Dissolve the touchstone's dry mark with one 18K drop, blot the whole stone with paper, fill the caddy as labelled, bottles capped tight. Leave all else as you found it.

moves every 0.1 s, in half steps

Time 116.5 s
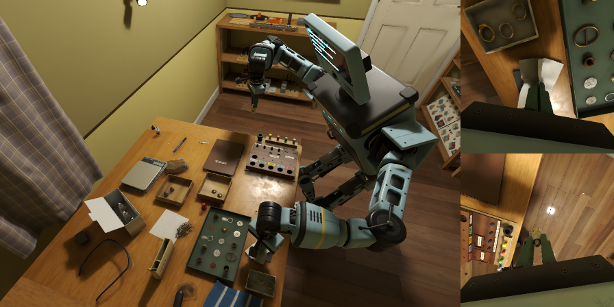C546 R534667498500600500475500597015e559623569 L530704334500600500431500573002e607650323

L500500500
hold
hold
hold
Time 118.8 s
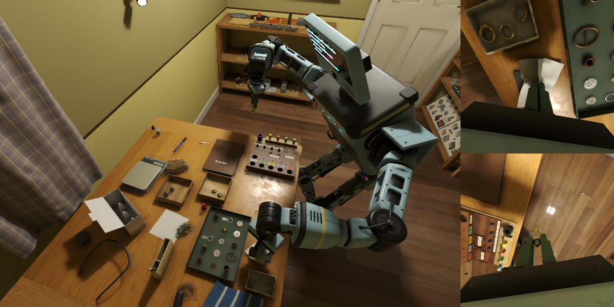C546 R534667498500600500475500597015e559623569 L530704334500600500431500572002e608650323

L501496499
L503492494
L503492489
L504498484
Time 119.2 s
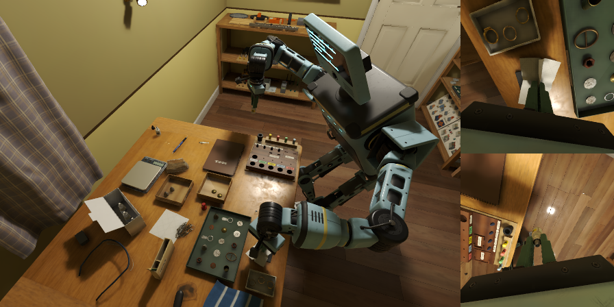C546 R534667498500600500475500597015e559623569 L531702333500600500431500573002e608650323

L504504482
L504506487
L501506493
hold
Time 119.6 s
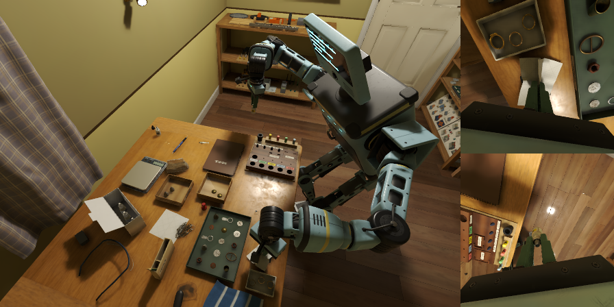C546 R534667498500600500475500597015e559623569 L531703330500600500431500573002e609650322

L500502500
hold
hold
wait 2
L501496501
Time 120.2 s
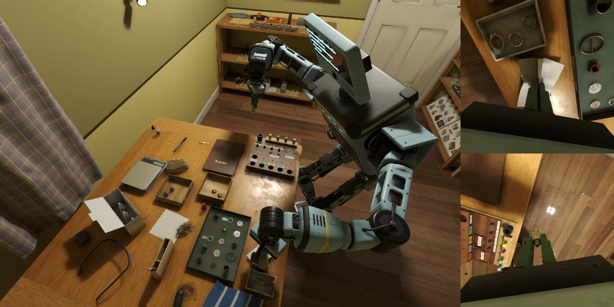C546 R534667498500600500475500597015e559623569 L531704330500600500431500573002e609650322

L504494501
L513492504
L519496507500502500500
L519500507
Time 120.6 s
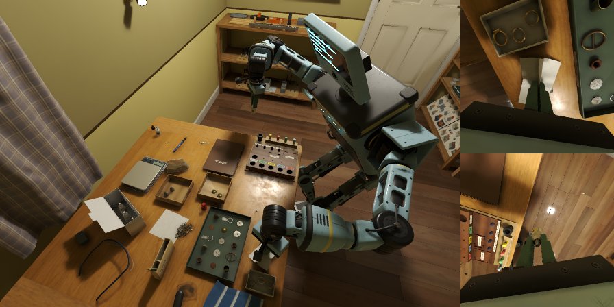C546 R534667498500600500475500597015e559623569 L533702331500600500431500573002e611650321

L517506505
L510506504
L503506500
hold
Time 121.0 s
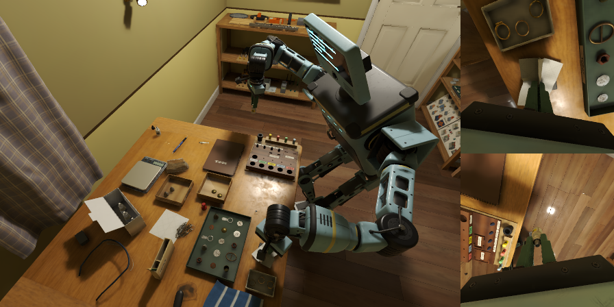C546 R534667498500600500475500597015e559623569 L536703331500600500432500573002e613650320

hold
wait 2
L500498500
L500494500
L500486500
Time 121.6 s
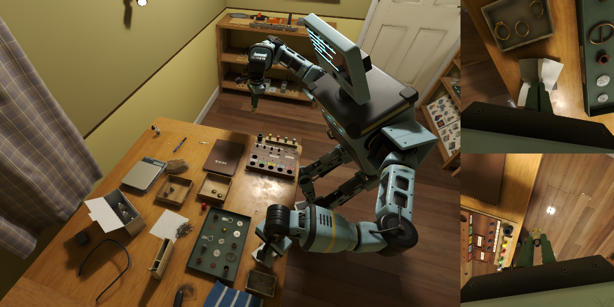C546 R534667498500600500475500597015e559623569 L536703331500600500432500573002e613650320

L501474501
L500460506
L499448510500502500500
L499436518500504500500
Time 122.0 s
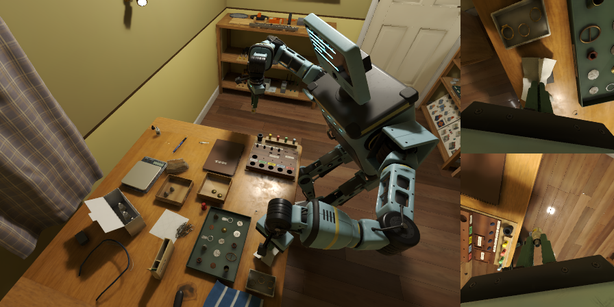C546 R534667498500600500475500597015e559623569 L536695332500600500432500573002e613648320

L502428527500506500500
L502422532500508500500
L501426540500510500500
L500440558500522500500e483472512
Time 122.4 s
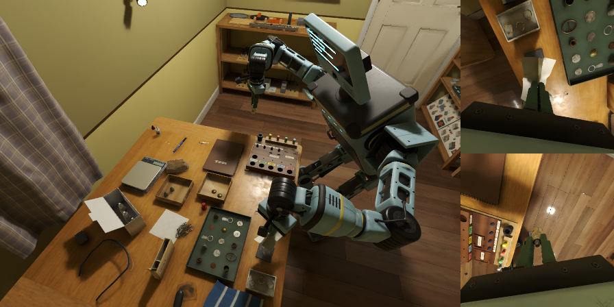C546 R534667498500600500475500597015e559623569 L536679339499600500437500577002e610642321

L501460578500536500500e478478515
L501482600501550499500e471488519
L503496616501560499500e462490525
L503500622500562500500e463482528
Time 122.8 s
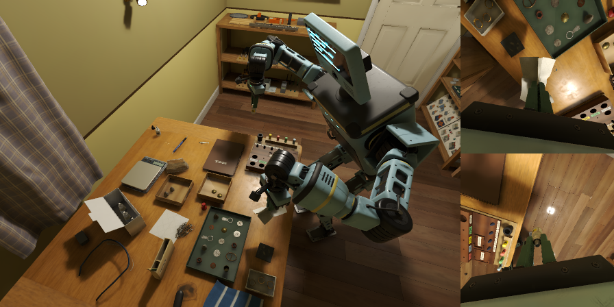C546 R534667498500600500475500597015e559623569 L537673360500600500468500595002e604638325

L503502616500560500500e457484534
L503512596500548500500e464494529
L502524574500534500500
L501536551501518499500
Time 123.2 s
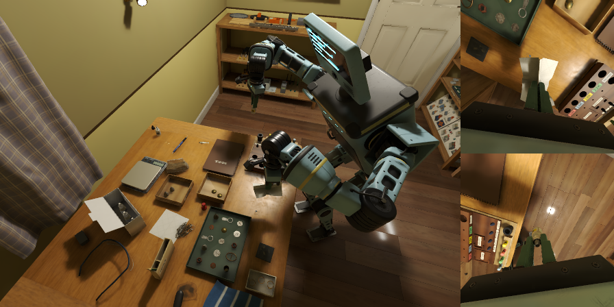C546 R534667498500600500475500597015e559623569 L538676381499600500503500600002e596637332

L500546535503508500500
L499548527
L501548525500502500500
L501548525
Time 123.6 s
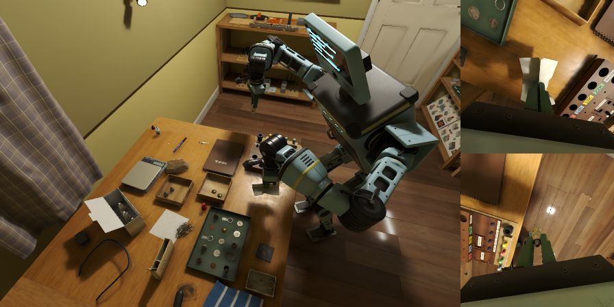C546 R534667498500600500475500597015e559623569 L538686388500600501507499600002e594642334

L501548525
L501548525501502501500
L501548525
L501546525500502500500e489516512
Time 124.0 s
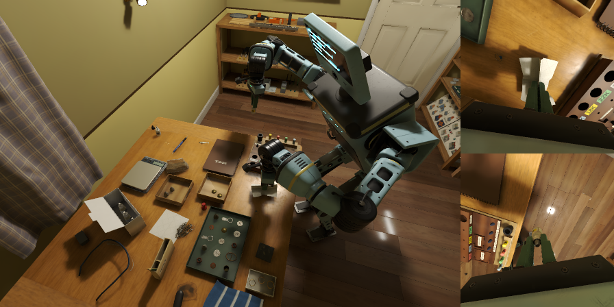C546 R534667498500600500475500597015e559623569 L538696394500600501508499600002e591647336

L501544523
L500532517500502500500
L502520510
L500510506
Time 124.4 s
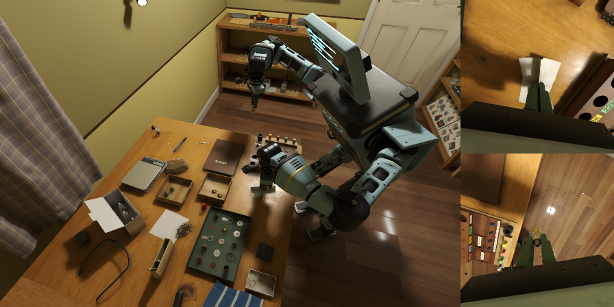C546 R534667498500600500475500597015e559623569 L539704397500600501510499600002e590650338

hold
hold
hold
L500500500500500500540
L500500500500500500540
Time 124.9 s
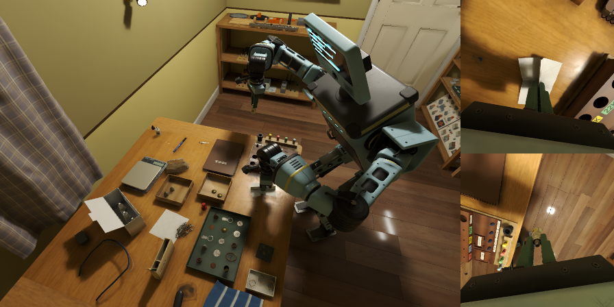C546 R534667498500600500475500597015e559623569 L538704398500600501510499600002e589650338

L500500500500500500540
L500500500500500500531
hold
hold
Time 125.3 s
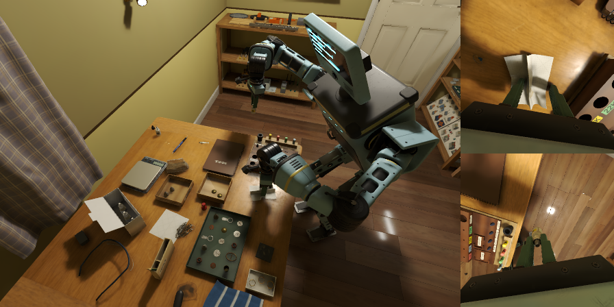C546 R534667498500600500475500597015e559623569 L538704398500600501509499600050e589650338

hold
hold
R501500493
R502502483500496500500
R507506460500492500500 L500496500
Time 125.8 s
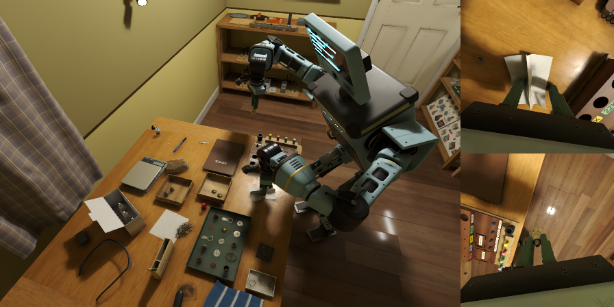C546 R534668496500600500474500596015e559623568 L538704398500600501509499600050e589650338

R515510429500488500500 L500492500
R520512403500484500500 L499484499
R520514389500480500500e454478409 L500472497
R521516385497478500500e459478401 L501462499
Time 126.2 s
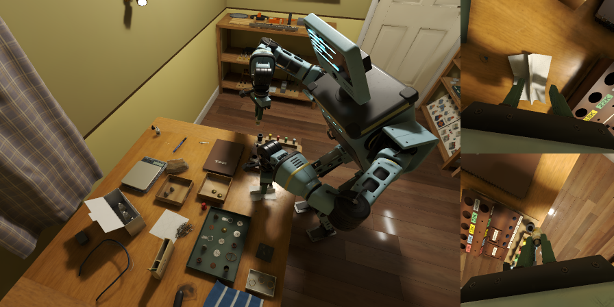C546 R538671474500600501461499592015e550620552 L538699397500600501510499600050e589649338

R524516382497478500500 L500454500500498500500
R522516383499480499500 L498450493500492500500
R522516383500480500500 L498452479500482500500
R522514383499480501500e484498386 L495460453500472500500
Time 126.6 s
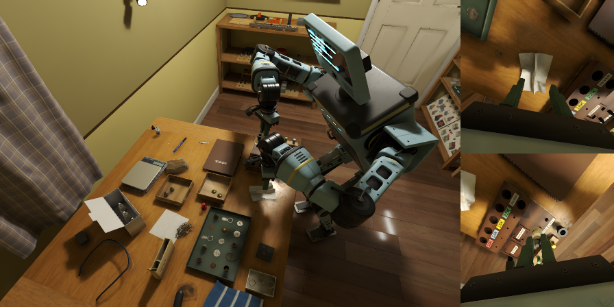C546 R543674449500600501447500585015e542618528 L538689394500600501500499600050e590644337

R524514385499478501500e494502387 L492472424500462500500e536482468
R521518390499480501500e499506394 L490484400500456500500e544488459
R519522402497482500500e504512402 L488494387500454500500e544498462
R514526425499486499500e505516428 L487500383500452500500e540502466
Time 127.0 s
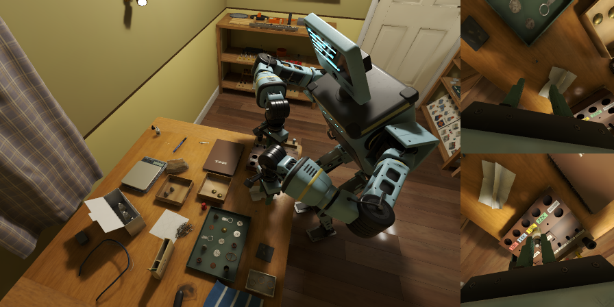C546 R547678427500600500435500576015e542619505 L535686372500600501468499595050e598642330

R509532450500490500500 L486502382500452500500e540502469
R505530472 L486500382500454500500e533498476
R504522484499498501500 L487500383499454499500
R500512492 L488500381499454499500
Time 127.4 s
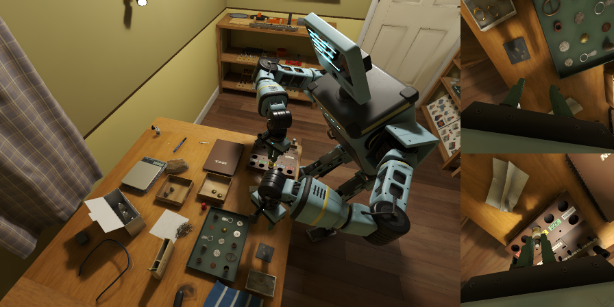C546 R548683421500600500433500574015e542622497 L532686350500600501440499580050e605642324

R500506497 L487500383499454501500
L487500380499452501500
L486500382500452500500
L486504390499458499500e486492512
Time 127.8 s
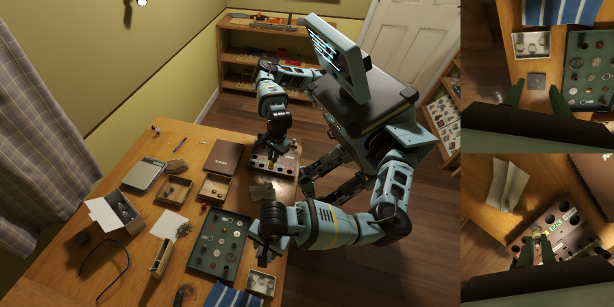C546 R548684421500600500433500574015e542623496 L529686321500600501414500551050e606642324

L489512407497464500500e483492512
L491520425499472501500
L493530449499482501500
L493538466499490501500
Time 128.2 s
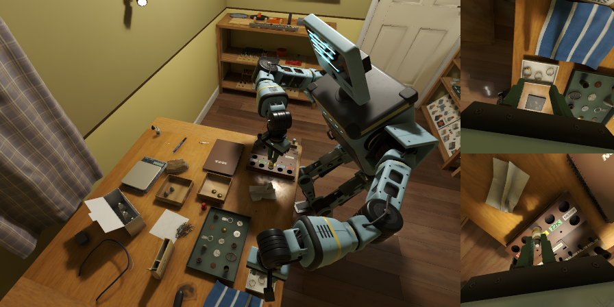C546 R548684421500600500433500574015e542623497 L527692307500600501406500534050e602643326

L495540476497494500500
L497534480499494499500
L497522486500496500500
L498512493
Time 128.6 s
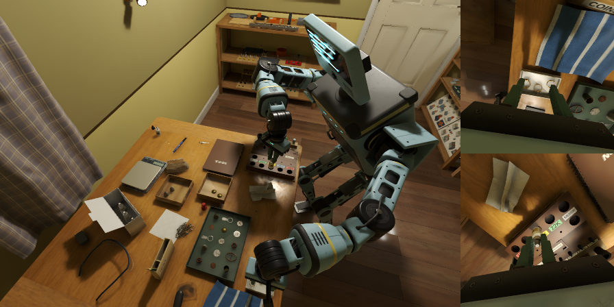C546 R548684421500600500433500574015e542623497 L527698303500600500405500531050e600646328

hold
L500500500
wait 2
R501502501
R501506501
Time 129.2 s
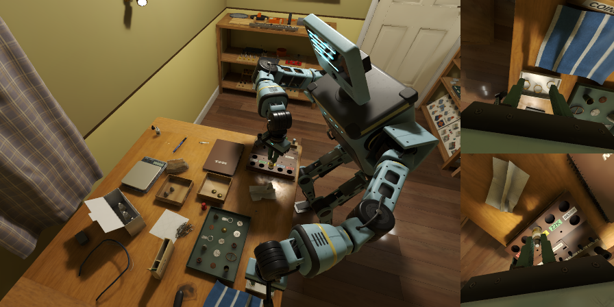C546 R548684421500600500433500574015e542623497 L527698303500600500405500531050e600646328

R501508501
R501506501
R500506500
R499508499
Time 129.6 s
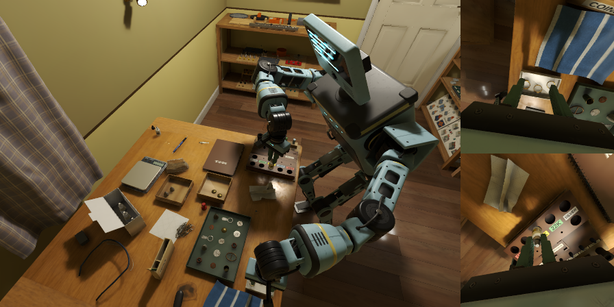C546 R549686421500600500433500574015e542624497 L527698303500600500405500531050e600646328

R499510499
R499510499
R500510500
R500510500
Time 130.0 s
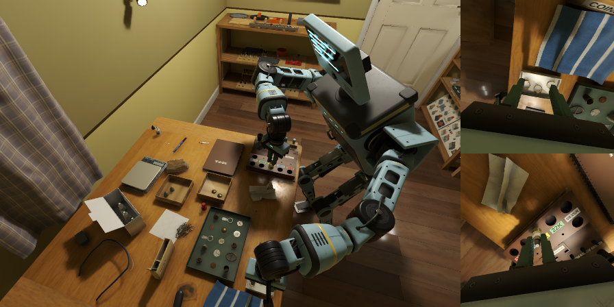C546 R548688421500600500433500574015e542625496 L527698303500600500405500531050e600646328

R500508500
R500508500
R501510501
R501510501
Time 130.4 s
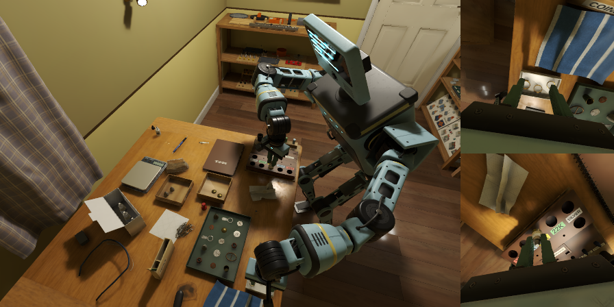C546 R549690421500600500433500574015e541626496 L527698303500600500405500531050e600646328

R500506500
hold
hold
R500502500500500500515 L500490500500502500479
L501476501500508500500
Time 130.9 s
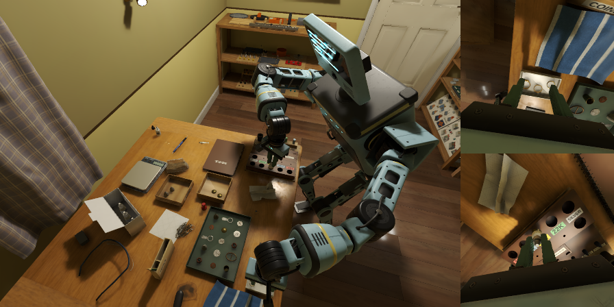C546 R549690421500600500433500574023e541627496 L527697303500600500405500531045e600646328

L504458501500516500500
L506448503500526500500
R500492500 L506456503500540500500
R500482500 L506472503500554500500
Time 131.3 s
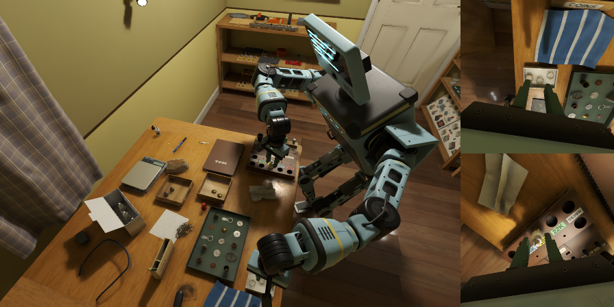C546 R549690421500600500433500574030e541627496 L528688303500600500413500549029e601642327

R499468501 L507488501500564500500
R499460504e504474507 L507496501500570500500e510492493
R495458520500504500500 L506500503500572500500
R491460541500508500500 L506500503500574500500
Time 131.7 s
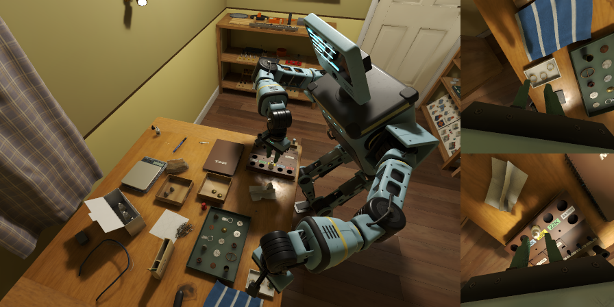C546 R548682423500600500434500575030e542622499 L529686303500600500448500586029e603640326

R483474570500510500500 L506502503500574500500
R478486593500514500500 L506500503500572500500
R475496608500516500500e497494608 L506504503500570497500
R476498612501516499500e504496612 L506508503499562499500
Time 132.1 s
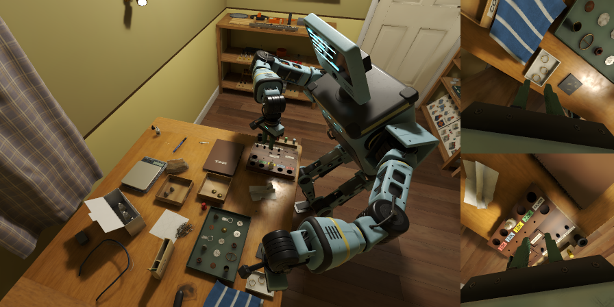C546 R544678441500600499441500581030e541620518 L530687304500600500500500600029e605641325

R476500612501516499500e511500610 L506522503500546500500
R477504605500514500500 L507534501500530500500
R480514588500512500500 L506544500500518500500
R483522567501508499500 L504542501500512500500
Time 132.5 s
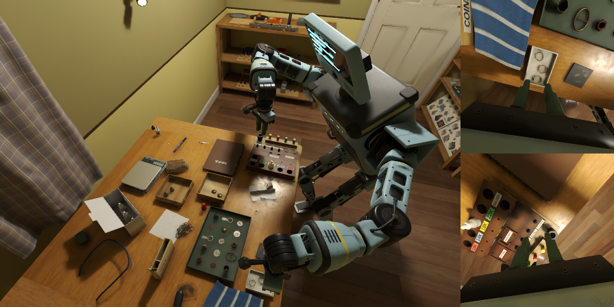C546 R539680463500600499450501587030e544622540 L532693304500600500526500597029e607644323

R490530543503504500500 L501532501
R492534529 L503522500500504500500
R496528518500502500500
R499518510 L500504500
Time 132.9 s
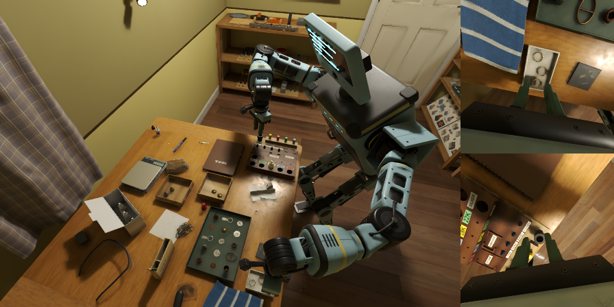C546 R538686471500600500452500588030e545626547 L532698305500600500530500596029e608647323

R499508504
hold
hold
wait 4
L503504500
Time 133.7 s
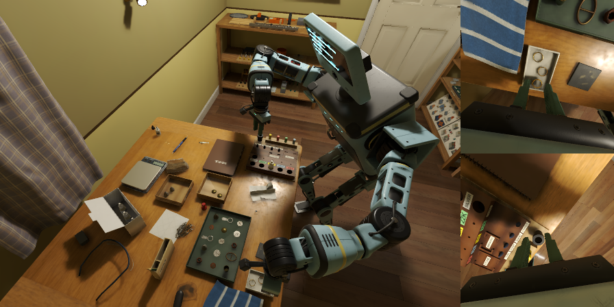C546 R538687471500600500453500588030e545627547 L532699305500600500529500596029e608647323

L504508498
L504510498
L503508497
L503508497
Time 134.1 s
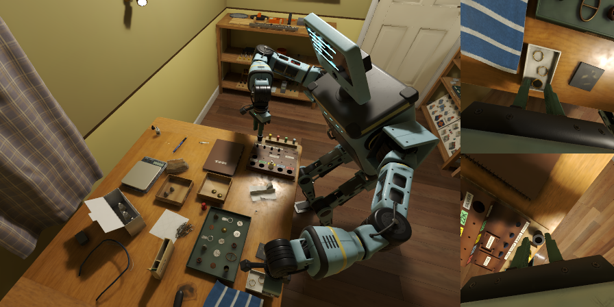C546 R538687471500600500452500588030e545627547 L533700304500600500529500596029e609647322

L503510500
L501512501e501498499
L500510500
L500510500
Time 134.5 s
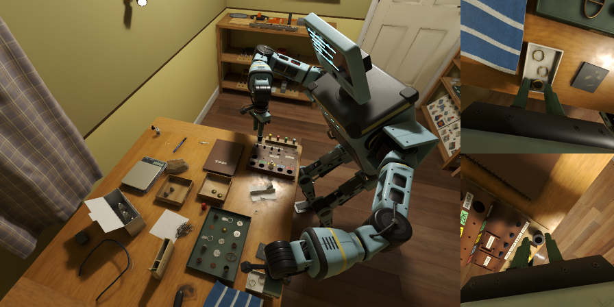C546 R538687471500600500452500588030e545627547 L533702304500600500529500596029e609648322

L500510500
L500508500
L500506500
L500506500
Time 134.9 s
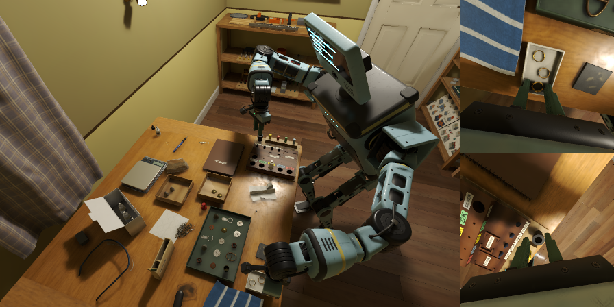C546 R538687471500600500452500588030e545627547 L533704304500600500529500596029e609648322

L500504500
L500500500
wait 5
L500500500500500500487
hold
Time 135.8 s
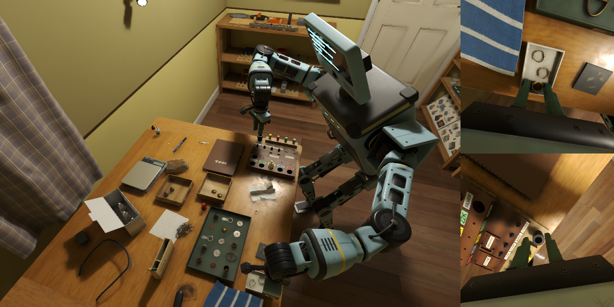C546 R538687471500600500452500588030e545627547 L533704304500600500529500596023e609648322

L497500500
hold
hold
hold
R504506501500500500512
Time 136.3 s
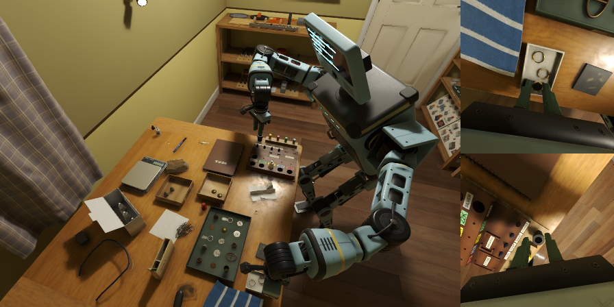C546 R538687471500600500452500588030e545627547 L533704304500600500529500596022e609648322

R510512504
R517520508
R520526511
R516530507
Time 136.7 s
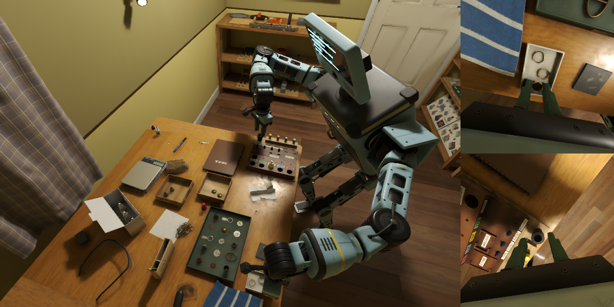C546 R540690472500600500453500588042e545629549 L533704304500600500529500596022e609648322

R509528503
R504522501
R501514501
R500508500
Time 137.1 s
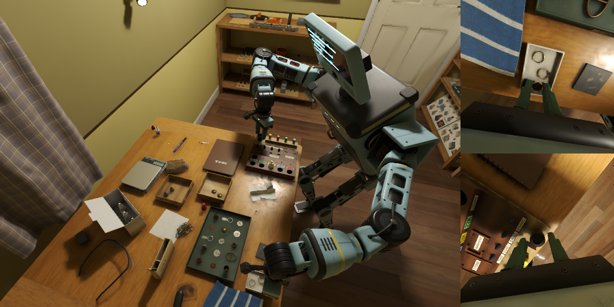C546 R542696473500600500453500588042e545631549 L533704304500600500529500596022e609648322

R500502500
hold
hold
R499500501500500500483 L500494500
L499486501
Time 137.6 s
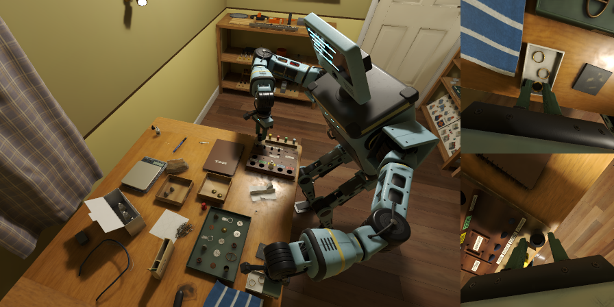C546 R542696473500600500453500588042e545631549 L533704304500600500529500596022e609648322

L500470506500502500500
R500498500 L500454511500504500500
R500496500 L502436518500508500500
R500494500500500500496 L504428528501510499500
